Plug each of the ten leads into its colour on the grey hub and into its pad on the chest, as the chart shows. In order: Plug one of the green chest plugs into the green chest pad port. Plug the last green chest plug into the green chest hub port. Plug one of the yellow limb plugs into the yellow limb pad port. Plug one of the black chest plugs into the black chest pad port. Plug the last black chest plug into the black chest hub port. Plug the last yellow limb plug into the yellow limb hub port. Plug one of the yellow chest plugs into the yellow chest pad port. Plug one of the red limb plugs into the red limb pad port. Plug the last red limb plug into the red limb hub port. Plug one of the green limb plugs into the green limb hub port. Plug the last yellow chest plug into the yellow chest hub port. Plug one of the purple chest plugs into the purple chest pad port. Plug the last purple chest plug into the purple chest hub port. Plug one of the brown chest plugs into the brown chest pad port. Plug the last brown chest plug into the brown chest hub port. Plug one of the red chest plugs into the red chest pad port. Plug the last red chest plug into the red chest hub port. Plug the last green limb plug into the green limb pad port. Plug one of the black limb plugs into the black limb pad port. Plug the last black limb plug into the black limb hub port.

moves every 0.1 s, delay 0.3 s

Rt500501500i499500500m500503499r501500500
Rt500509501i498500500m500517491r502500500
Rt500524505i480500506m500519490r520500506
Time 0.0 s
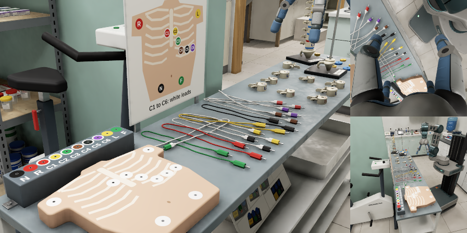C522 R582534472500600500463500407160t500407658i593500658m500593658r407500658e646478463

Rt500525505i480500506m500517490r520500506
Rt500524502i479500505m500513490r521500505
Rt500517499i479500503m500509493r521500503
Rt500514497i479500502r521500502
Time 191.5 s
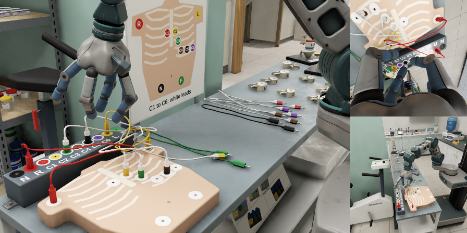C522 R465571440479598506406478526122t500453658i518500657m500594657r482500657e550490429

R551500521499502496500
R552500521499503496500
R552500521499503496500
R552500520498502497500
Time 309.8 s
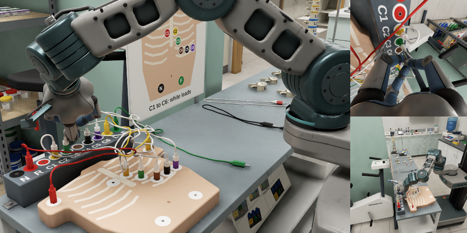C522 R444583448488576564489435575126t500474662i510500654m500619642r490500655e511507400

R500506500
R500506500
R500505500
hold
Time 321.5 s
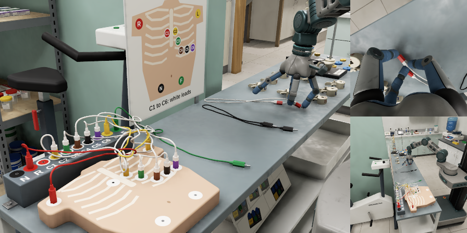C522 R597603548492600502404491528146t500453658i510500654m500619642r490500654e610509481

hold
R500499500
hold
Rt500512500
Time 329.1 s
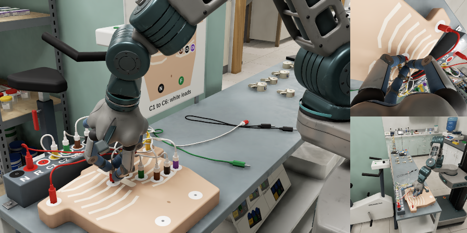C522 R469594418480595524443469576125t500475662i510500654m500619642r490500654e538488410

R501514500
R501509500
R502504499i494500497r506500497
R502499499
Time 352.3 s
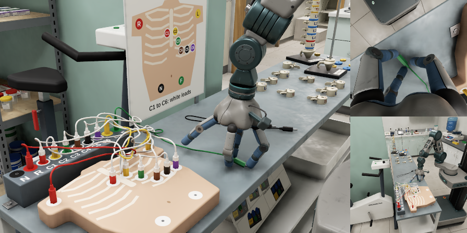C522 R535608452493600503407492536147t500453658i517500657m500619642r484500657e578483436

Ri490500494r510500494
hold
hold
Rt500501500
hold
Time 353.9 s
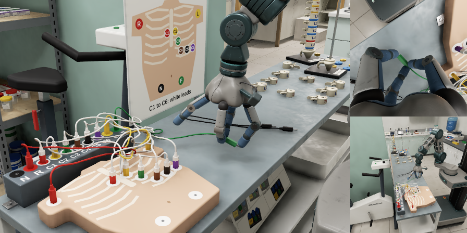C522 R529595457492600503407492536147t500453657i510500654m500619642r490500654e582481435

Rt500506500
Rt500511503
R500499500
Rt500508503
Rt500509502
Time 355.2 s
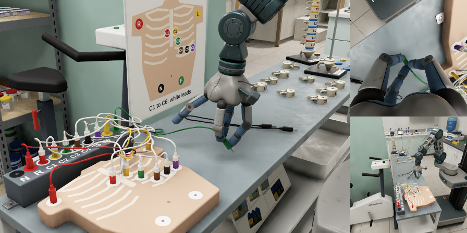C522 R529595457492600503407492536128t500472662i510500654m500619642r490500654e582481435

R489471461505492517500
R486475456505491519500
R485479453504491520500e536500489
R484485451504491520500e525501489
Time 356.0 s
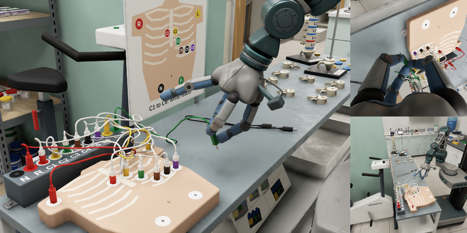C522 R519578427449585509416448514127t500472662i510500654m500619642r490500654e609477423

R492520476500496508500e468505490
R495526489e466506490
R497525497500499501500
R500516499
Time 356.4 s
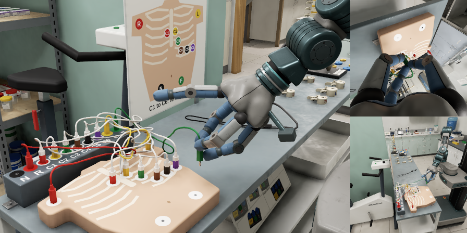C522 R513579409429571504429429505127t500472662i510500654m500619642r490500654e601479418

R501506500
hold
hold
hold
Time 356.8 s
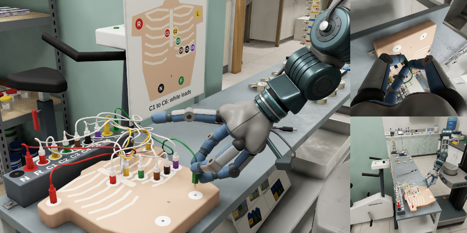C522 R512588407428569503431428504127t500472662i510500654m500619642r490500654e593481415

R500505500500500499500
R501510500499500498500
R500510500499500498500
R500507500500500499500
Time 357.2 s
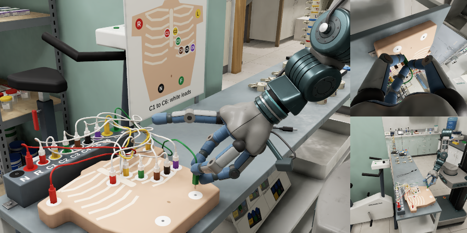C522 R512588407428570503430428504127t500472662i510500654m500619642r490500654e593481415

R501506500
R501506500
R500504500
hold
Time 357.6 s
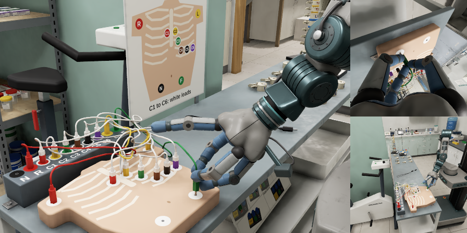C522 R512592407430571502429430505127t500472662i510500654m500619642r490500654e589482413

hold
hold
hold
R499500501500500494500e505498506
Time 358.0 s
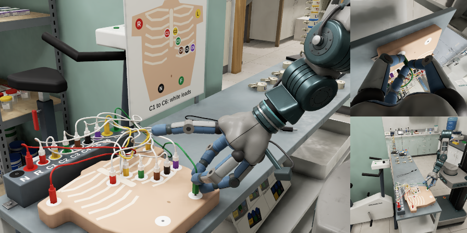C522 R512593407430571502429430505127t500473662i510500654m500619642r490500654e588483413

R499500501499500487500
R498500500498500480500
R497500499498499476500
R497500500499499476500
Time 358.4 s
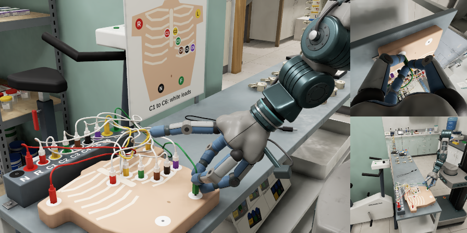C522 R512593407436577502423436505126t500473662i510500654m500619642r490500654e590482415

R498500500499499478500
R499504500499500485500
R499508500499500493500
R500512501
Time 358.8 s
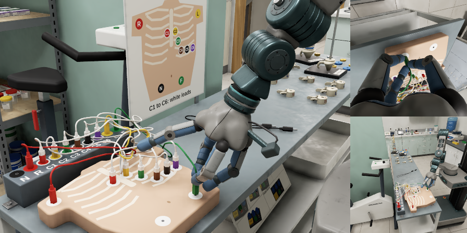C522 R512593407465594500407465505126t500473662i510500654m500619642r490500654e584481420

R500514501
R501511500
hold
R502504500r507500496
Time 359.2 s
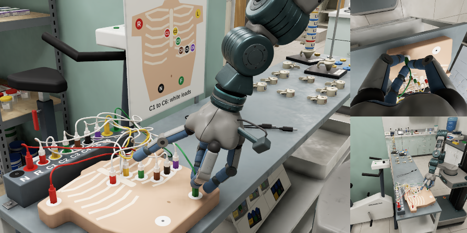C522 R511595407470595499405470505126t500473662i510500653m500619642r490500653e580482420

R503499501
R502499501
hold
hold
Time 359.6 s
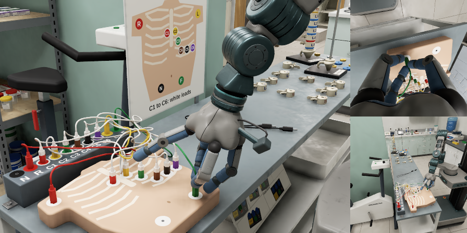C522 R512595407470595500405470505126t500473662i510500653m500619642r489500653e581482420

Rt500492498i506500500r494500500
hold
R501500500t500492497i506500500r494500500
Rt500491497i508500501r493500500
Rt500489498i505500503r496500503
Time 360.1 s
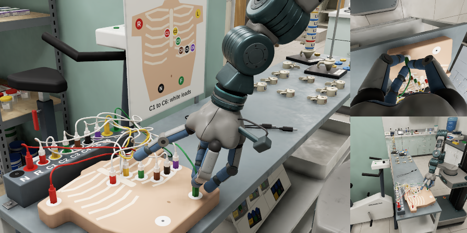C522 R512595407471596500405471505130t500470661i511500653m500619642r488500653e581482420

Rt500489499i501500503r500500502
Ri498500502r504500501
Ri499500502r503500502
Rr501500502
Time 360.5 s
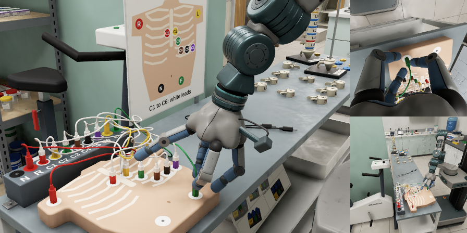C522 R512595407470596500405471505142t500458658i519500655m500619642r481500654e581482420

Rr498500502
hold
Rr499500501
R500498500
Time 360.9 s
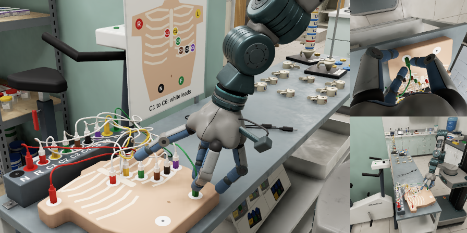C522 R512595407470596500405470505147t500453658i518500657m500619642r482500657e581482420

R500486500
R500473500
R502462503
R506460509500501499500
R515470523500503498500
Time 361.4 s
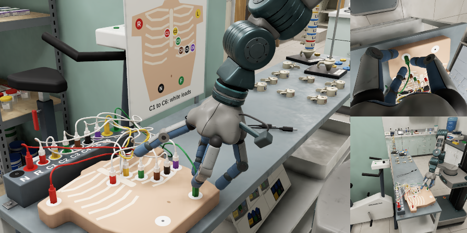C522 R512589407470595500405470505147t500453658i518500657m500619642r482500657e585480421

R525483536501505497500
R531493543500506497500
R532498545500506497500
R532500546500505497500
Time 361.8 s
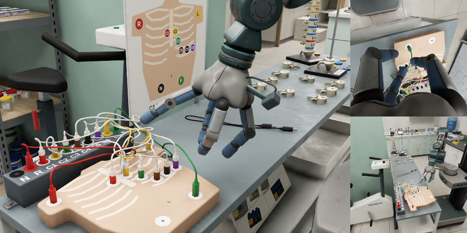C522 R517577414472596500404472508147t500453658i518500657m500619642r482500657e595478424

R532500545500505496500
R532500545500506496500
R532501546500506497500
R532500546500506497500
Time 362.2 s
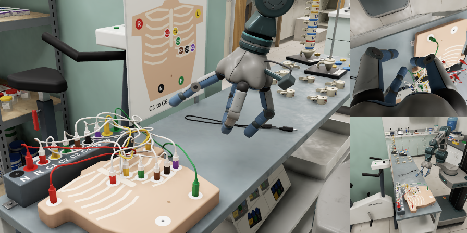C522 R532576436477597502404477516147t500453658i518500657m500619642r482500657e609477425

R533500545500505497500
R532500545500505497500
R532500546500506497500
R532500546500506496500
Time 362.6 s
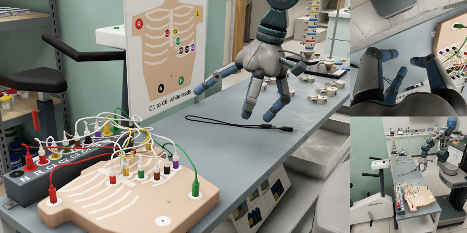C522 R544576453480598503405480523147t500453658i518500657m500619642r482500657e613477424

R532500546500506496500
R532500546500506497500e500505516
R532500546500506497500
R533500545500505497500
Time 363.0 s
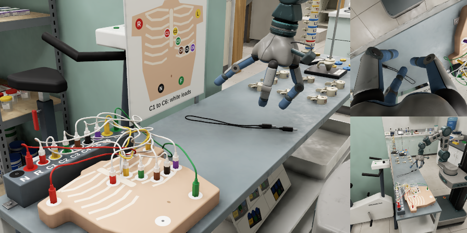C522 R559576475486599504406486532147t500453658i518500657m500619642r482500657e614478428

R530503544499505497500
R526512538499505497500
R521521530500504498500
R512529518501503499500
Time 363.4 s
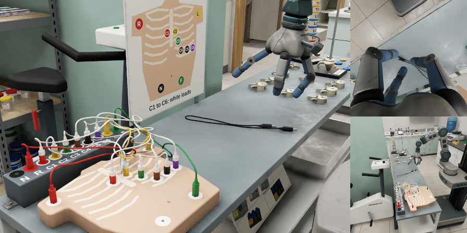C522 R572576494490599503409490539147t500453658i518500657m500619642r482500657e613481437

R506533508
R502533502
R500528500
R499517499
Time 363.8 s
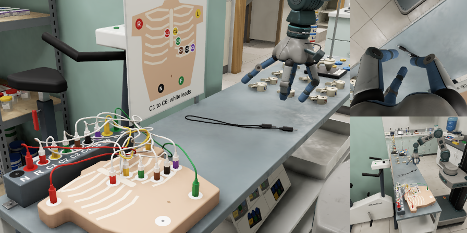C522 R578588503492600503410492543147t500453658i518500657m500619642r482500657e611485446

R499506499
hold
hold
hold
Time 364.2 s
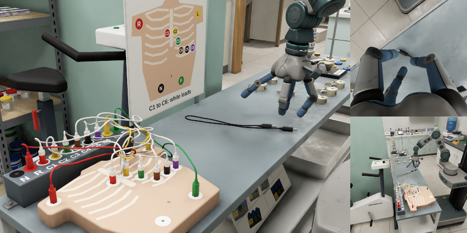C522 R578596503492600504410491543147t500453658i518500657m500619642r482500657e609487450

R500508499500493500500
R499517499500487500500
R499522499500484500500e498511511
R499520499500485500500e498511510
R500515499500490500500e498508507
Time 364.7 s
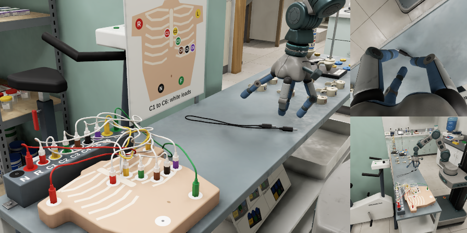C522 R578598503492600503408491537147t500453658i518500657m500619642r482500657e608488452

R499511500
R499508500500499500500
R500507500
R500505500
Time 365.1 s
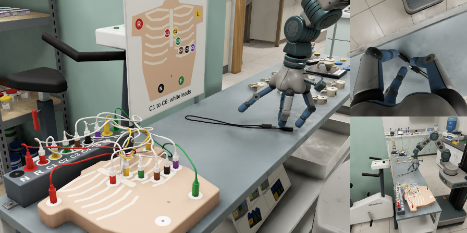C522 R578605503492600501402492520147t500453658i518500657m500619642r482500657e607492455

hold
Rt500499500
hold
hold
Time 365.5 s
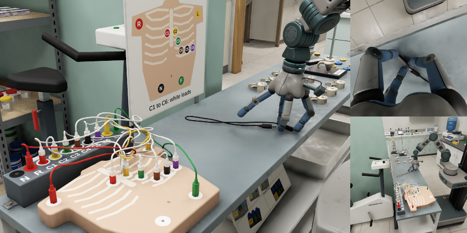C522 R578608503492600501402492520147t500453658i518500657m500619642r482500657e607492456

Ri489500495r511500495
hold
Rt500501500i489500494r511500494
Ri489500494r511500494
Ri489500494r511500494
Ri490500494r510500494
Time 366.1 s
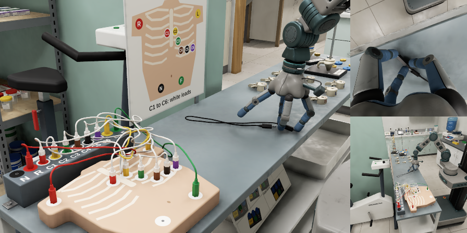C522 R578608503492600501402492520147t500452657i511500654m500619642r489500654e607492456

hold
hold
Rt500500501
Rt500499501
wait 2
R499492501t500500499
R497482502t500500498
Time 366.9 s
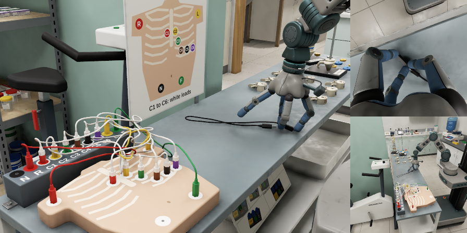C522 R578608503492600501402492520147t500453658i510500654m500619642r490500654e607492456

R490477508
R484477513t500501500
R482481514t500500501
R485486512
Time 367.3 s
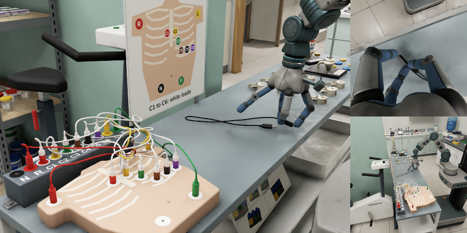C522 R576602504492600502402491520147t500453656i510500654m500619642r490500654e607490454

R491492507
hold
hold
hold
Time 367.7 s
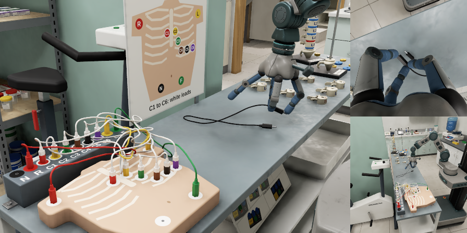C522 R570596508492600501402492520147t500453657i510500654m500619642r490500654e604490455

Rt500511502
Rt500510503
Rt500511502
Rt500512501
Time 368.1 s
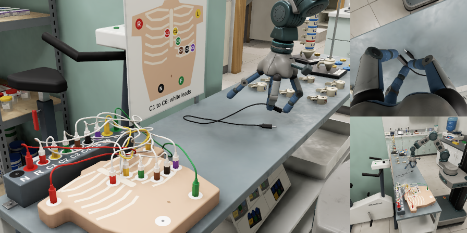C522 R570595509492600501402492520145t500454658i510500654m500619642r490500654e604490455

Rt500513500
Rt500514499
Rt500517497
hold
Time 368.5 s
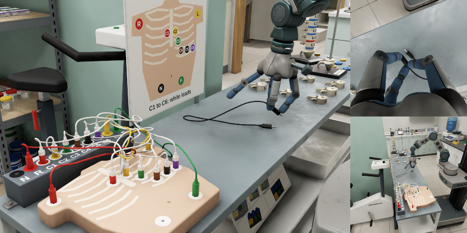C522 R570595509492600501402492520132t500468661i510500654m500619642r490500654e604490455

hold
hold
hold
hold
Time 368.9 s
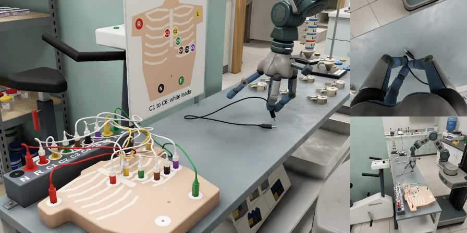C522 R570595509492600501402492520117t500483658i510500653m500619642r490500654e604490455

hold
hold
hold
hold
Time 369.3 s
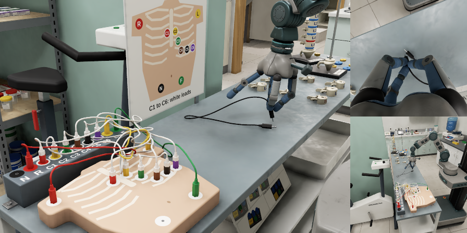C522 R570595509492600501402492520116t500484658i510500653m500619642r490500654e604490455

hold
hold
hold
hold
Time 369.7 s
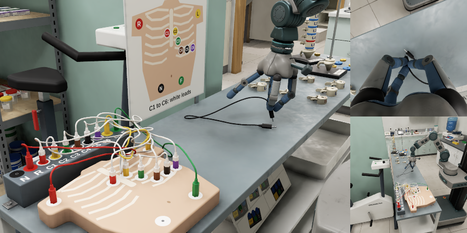C522 R570595509492600501402492520116t500484658i510500653m500619642r490500654e604490455

hold
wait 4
R495490492501499501500
R489479482
R483471472501499502500
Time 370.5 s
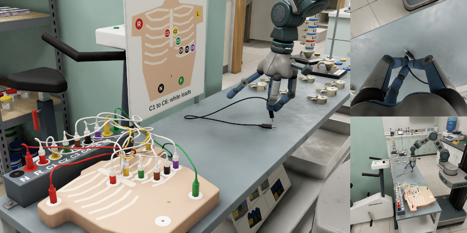C522 R570595509492600501402492520116t500484658i510500654m500619642r490500654e604490455

R478470465500498503500
R476472461500497503500
R474476458500497503500
R472482456500498503500
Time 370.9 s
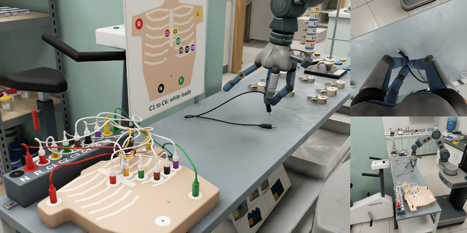C522 R563585498488599503402488518116t500484658i510500654m500619642r490500654e606484445

R471487454500498504500
R471492453500498504500
R471496453500498503500
R471498453500498503500
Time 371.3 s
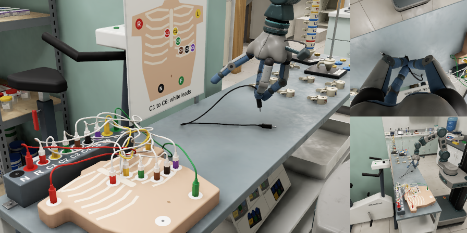C522 R552577479484599504402483514116t500484658i510500654m500619642r490500654e609479433

R471498453500497503500
R471498453500497503500
R471498453500498503500
R471498453500498504500
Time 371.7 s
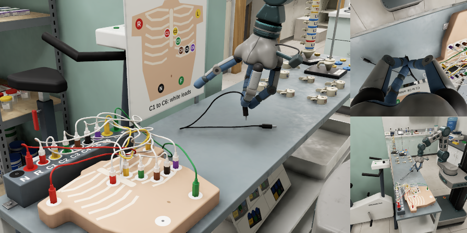C522 R540575459479598504403479511116t500484658i510500654m500619642r490500654e610478427

R471498453500497504500
R471498454500497503500e486501498
R471498453500498503500e483501496
R472498452500498504500
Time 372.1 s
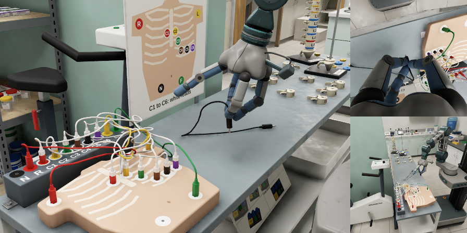C522 R528574439474596504404474508116t500484658i510500654m500619642r490500654e607477426

R470498453500498504500
R470498454500498503500
R472498453500497503500
R471497453500497504500
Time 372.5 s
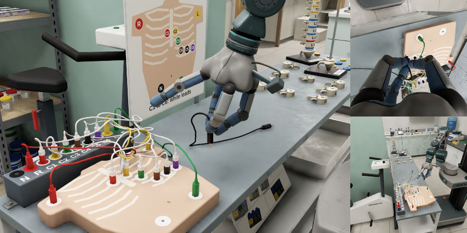C522 R516574419469595504405469505116t500484658i510500654m500619642r490500654e599478424

R471499454500498504500
R474505458500498503500
R478512464500498503500
R485520475
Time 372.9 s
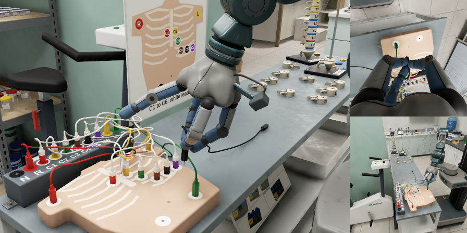C522 R504573399465594503406465502116t500484658i510500654m500619642r490500654e586479420

R492526487
R497528496
R500526499
R501516500
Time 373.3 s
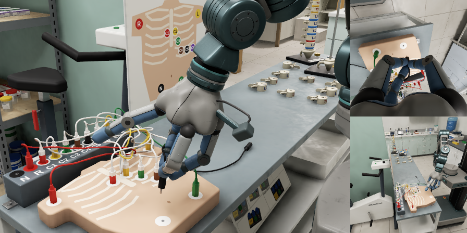C522 R497581387463593503407463501116t500484658i510500654m500619642r490500654e575482414

hold
hold
hold
hold
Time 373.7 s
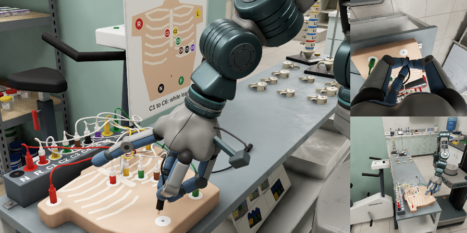C522 R497588387463593502407463501116t500484658i510500654m500619642r490500654e572484412

hold
hold
hold
hold
hold
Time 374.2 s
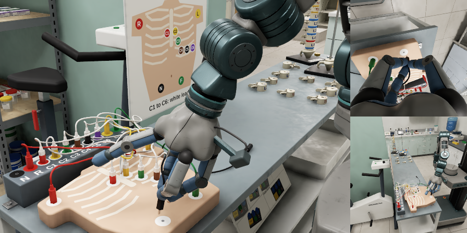C522 R497588387463593502407463500116t500484658i510500654m500619642r490500654e572484412

hold
hold
hold
hold
hold
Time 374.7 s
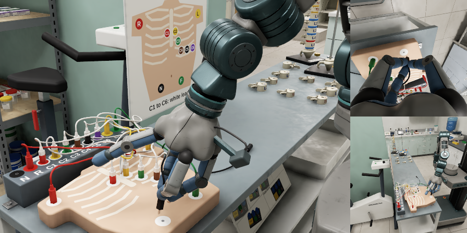C522 R497588387463593502407463500116t500484658i510500654m500619642r490500654e572484412

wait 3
R499503500501500494500
R498505500501500488500
R497506500500500488500e482509497
R498506501500500491500
R500506501
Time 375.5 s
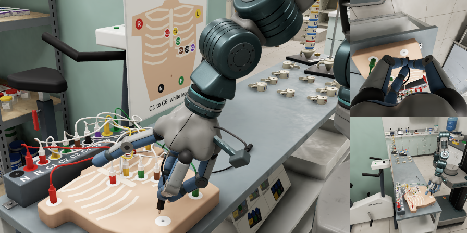C522 R497588387468595503405468500116t500484658i510500654m500619642r490500654e568484411

R499506500500500498500
R500506499
R501506500
hold
